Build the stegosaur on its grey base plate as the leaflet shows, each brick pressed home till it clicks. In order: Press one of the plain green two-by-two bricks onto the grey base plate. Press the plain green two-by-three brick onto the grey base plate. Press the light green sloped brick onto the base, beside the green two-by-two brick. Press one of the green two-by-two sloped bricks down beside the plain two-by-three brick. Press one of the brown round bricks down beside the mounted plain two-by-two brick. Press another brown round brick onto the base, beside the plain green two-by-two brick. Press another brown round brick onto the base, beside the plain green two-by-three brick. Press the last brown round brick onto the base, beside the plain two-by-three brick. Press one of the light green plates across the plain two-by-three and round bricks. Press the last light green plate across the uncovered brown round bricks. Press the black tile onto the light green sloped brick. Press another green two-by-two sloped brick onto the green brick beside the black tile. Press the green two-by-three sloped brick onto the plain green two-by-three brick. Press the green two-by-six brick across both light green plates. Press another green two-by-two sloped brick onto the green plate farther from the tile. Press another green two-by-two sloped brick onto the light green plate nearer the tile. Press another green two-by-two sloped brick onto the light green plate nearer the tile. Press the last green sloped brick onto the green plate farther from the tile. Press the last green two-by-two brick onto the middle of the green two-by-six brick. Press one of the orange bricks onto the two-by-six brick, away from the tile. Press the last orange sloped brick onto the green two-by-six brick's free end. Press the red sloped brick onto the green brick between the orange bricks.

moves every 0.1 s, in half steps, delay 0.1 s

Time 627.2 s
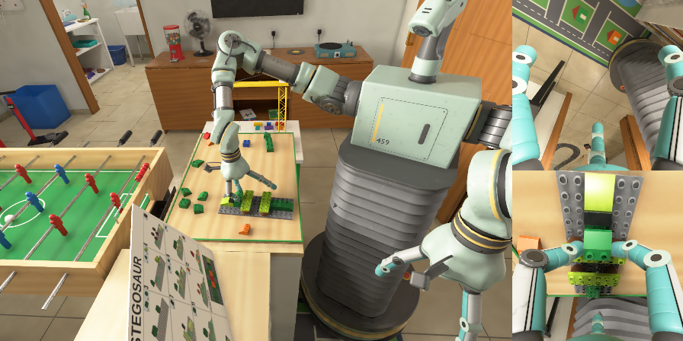C539 R477659420513599497558495581092t500475647i521513646m402557626e473559474 L564611305500600500416500555142t500582647i571459647m429459647e631562311

R496508496
hold
R497502497499500501500
R498502496500500506500
R501504496502500510500
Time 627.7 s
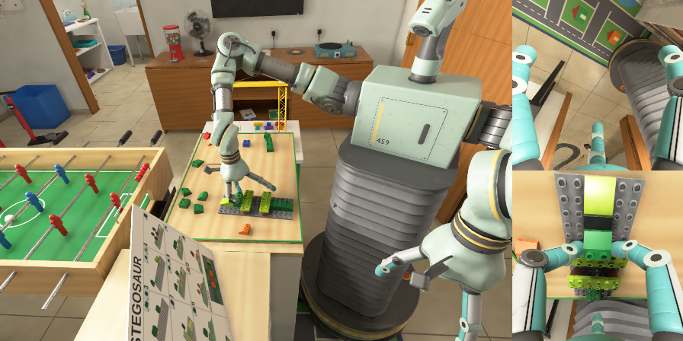C539 R476660420513599497558495581092t500475647i521513646m402557626e473559474 L564611305500600500416500555142t500582647i571459647m429459647e631562311

R501506496503500514500
R501508496502500516500
R501508496502500516500
R503506497503500514500e508478494
R503506497
